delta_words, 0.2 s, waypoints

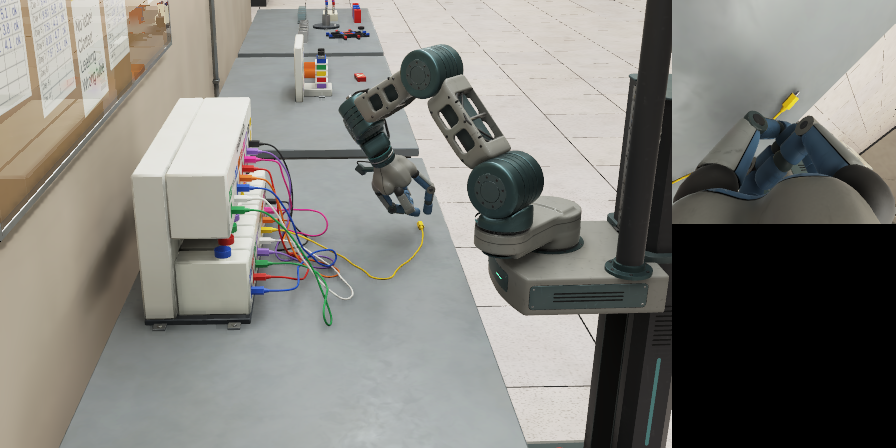R 180 742 1935, 47 87 14, 88 -47 -3, 4, tips 0 5 148, -23 0 93, 0 28 157, 16 0 122. Base. Camera 789, 0 37 93, 100 1 0

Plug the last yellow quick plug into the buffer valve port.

R down 14 near 1 close 1t500501500i499500505m500500500r507500486 B500500500
